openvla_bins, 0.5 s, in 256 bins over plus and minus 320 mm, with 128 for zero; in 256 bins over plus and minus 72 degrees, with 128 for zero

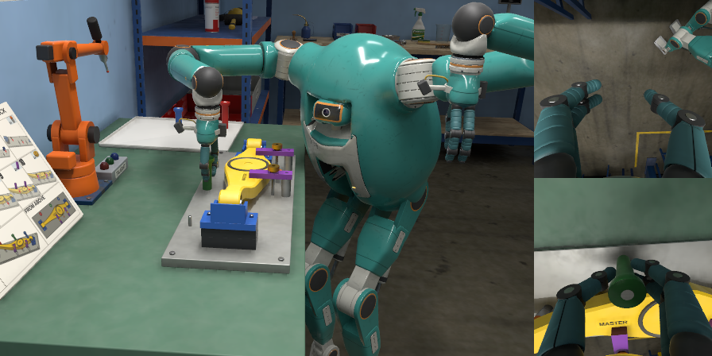R -151 -13 1375, -5 92 40, 7 -40 92, 18, tips 0 -18 145, 12 19 146, -12 17 146. L 361 -58 1052, -3 93 35, 14 -35 93, 59, tips 0 39 145, 12 -38 147, -12 -38 147. Base. Camera 1330, 3 -94 -34

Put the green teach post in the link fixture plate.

127 91 121 128 132 130 94 128 123 128 128 133 128 128 133 128 128 128 128 128 128 128 122 128 128 128 128 128 128 128 128 128 128 128 128
